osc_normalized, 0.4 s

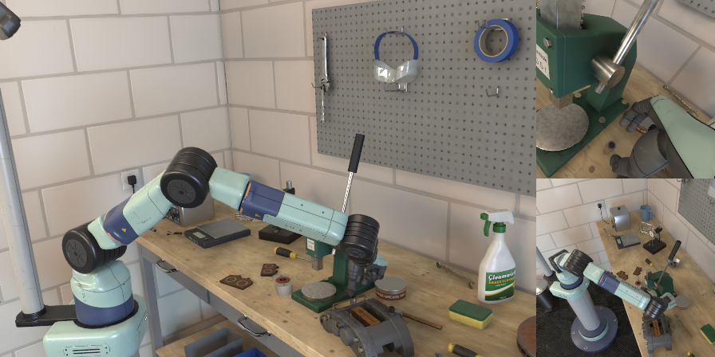R 668 -43 65, -17 20 -96, 53 84 8, 43, tips 15 18 124, 24 76 125, 6 76 125, -10 40 66, -21 39 60. Camera 504 -1213 668, -3 96 -26, 100 1 -7

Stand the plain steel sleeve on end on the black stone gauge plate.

[-0.031, 0.027, -0.165, -0.009, -0.010, 0.001, 0.42, 0.001, 0.033, 0.000, 0.000, -0.043, 0.000, 0.000, -0.034, 0.000, 0.000, 0.000, 0.000, 0.000, 0.000, 0.000]
